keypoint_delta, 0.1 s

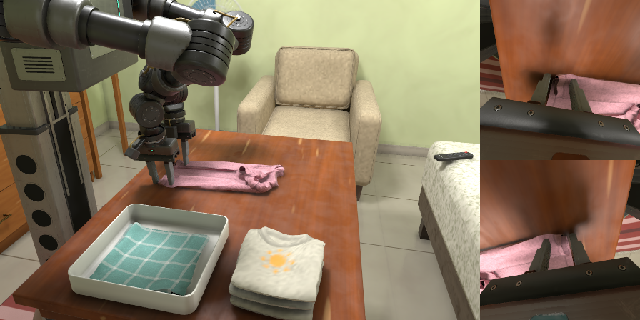R -213 495 899, 9 99 10, -97 6 23, 35. L -188 495 1017, 5 99 -14, 97 -8 -21, 35. Camera 510, 0 44 90, 100 0 0

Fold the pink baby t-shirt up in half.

R502502500491500502510499498 L502502499491500502508499498
